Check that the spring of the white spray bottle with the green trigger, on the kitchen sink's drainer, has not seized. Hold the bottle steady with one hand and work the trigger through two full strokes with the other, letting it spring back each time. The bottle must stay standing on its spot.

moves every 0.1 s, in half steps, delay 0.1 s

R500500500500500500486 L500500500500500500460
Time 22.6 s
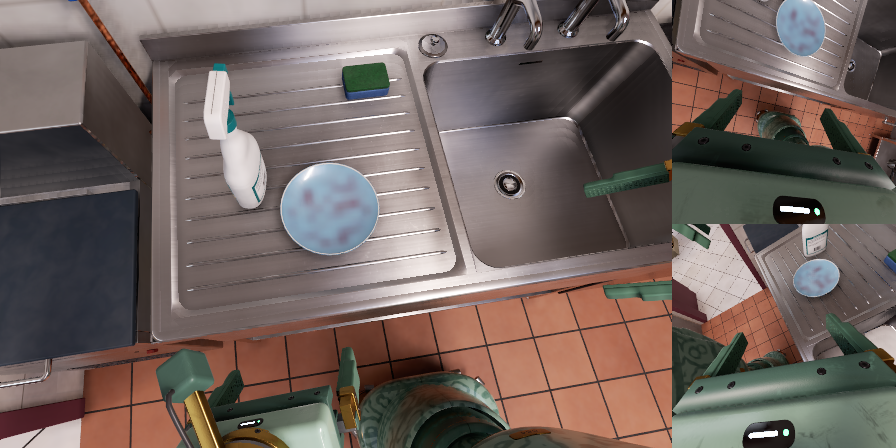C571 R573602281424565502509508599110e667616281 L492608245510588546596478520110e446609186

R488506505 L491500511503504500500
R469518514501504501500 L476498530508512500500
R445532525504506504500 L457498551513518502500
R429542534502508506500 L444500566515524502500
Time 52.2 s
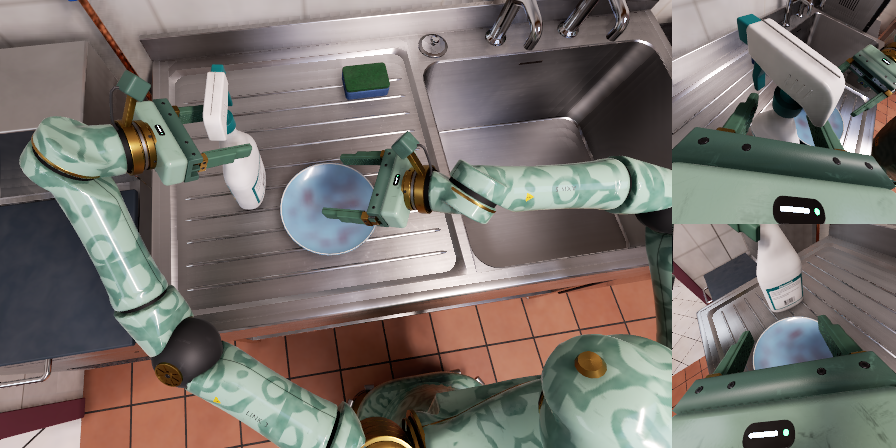C571 R502644316415547525528500596090e621622300 L464627329573547550556500417068e452643249

L444458443499472501500
L443456430499470501500
L448458423497470503500
L456462427497472503500
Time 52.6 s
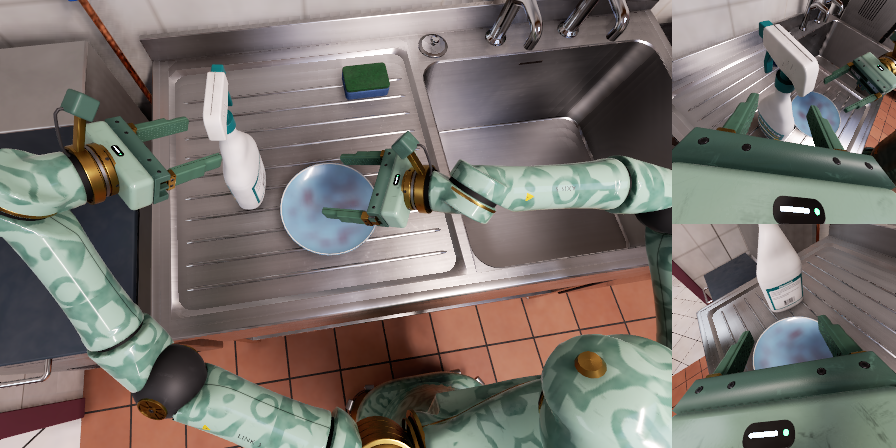C571 R502644316415547525528500596090e621622301 L454620318563548561570500429068e447642238

L464468433500476503500
L476478452500484503500
L489490475500492500500
hold
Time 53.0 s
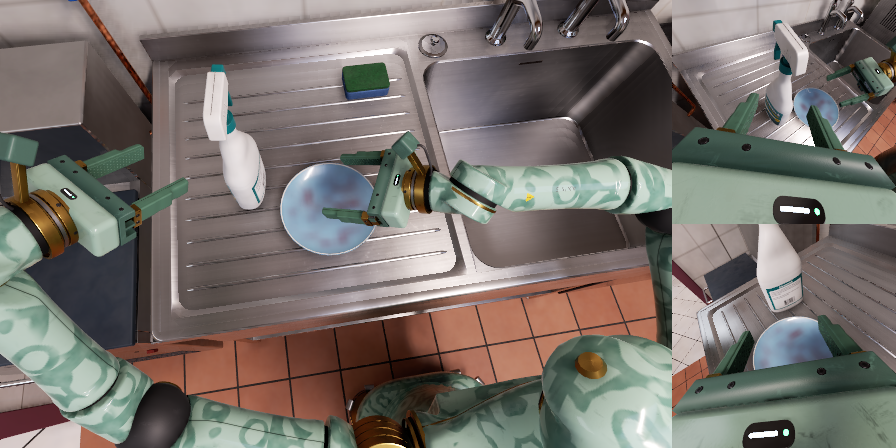C571 R502644316415547525528500596090e621622301 L446614304550550571581500442068e444642227

hold
hold
hold
hold
L501496501
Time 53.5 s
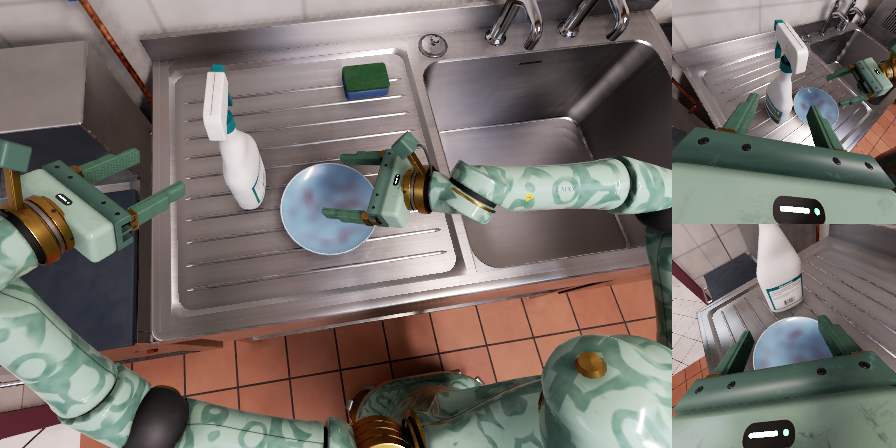C571 R502644316415547525528500596090e621622300 L446614304550550571582500443068e444642226

hold
L501498499
hold
hold
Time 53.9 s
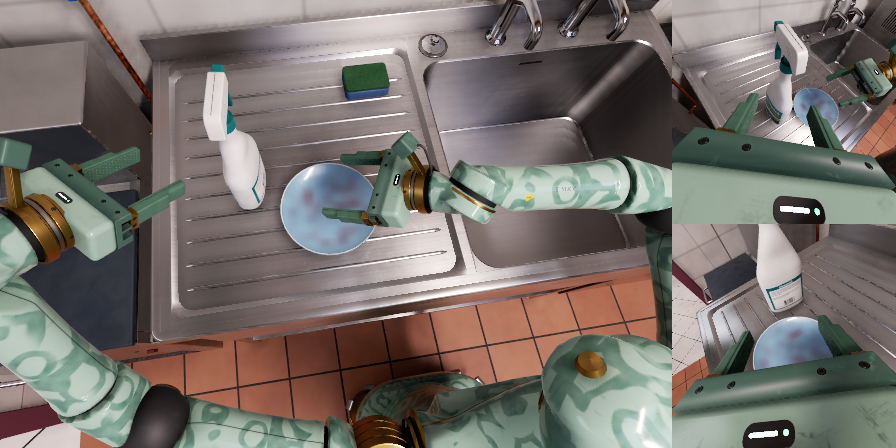C571 R502644316415547525528500596090e621622300 L446613304550550571582500442068e444642227

hold
hold
hold
hold
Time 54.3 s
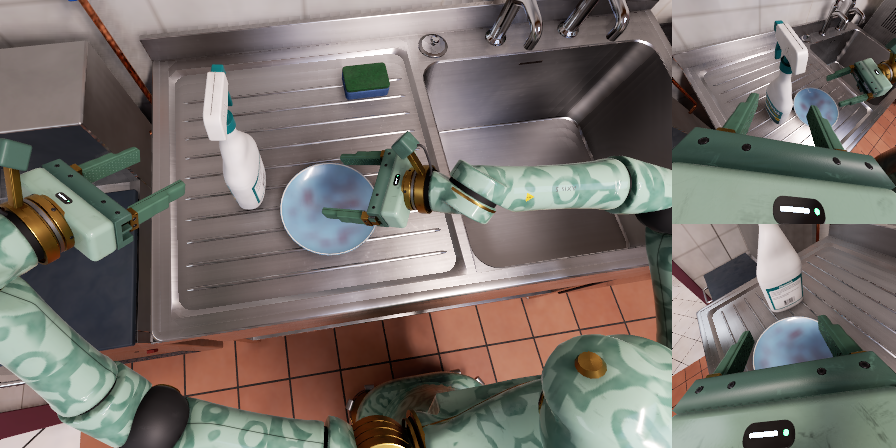C571 R502644316415547525528500596090e621622300 L446613304550550571582500442068e444642227

hold
hold
hold
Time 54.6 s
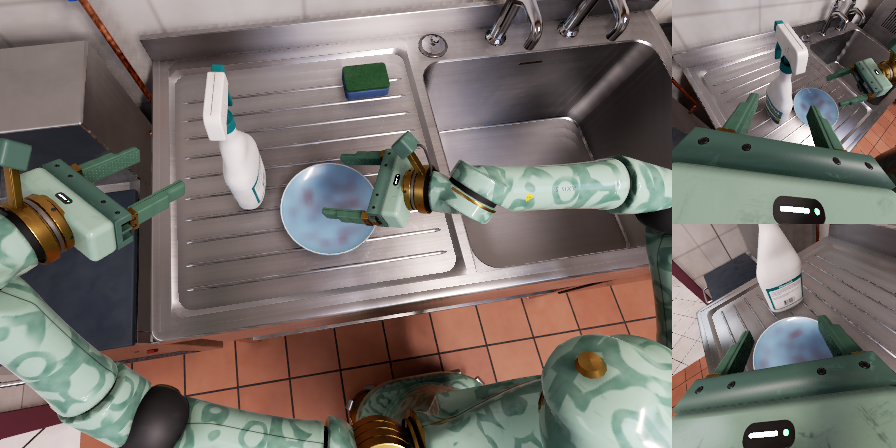C571 R502644316415547525528500596090e621622301 L446613304550550571582500442068e444642227

L501498499
done
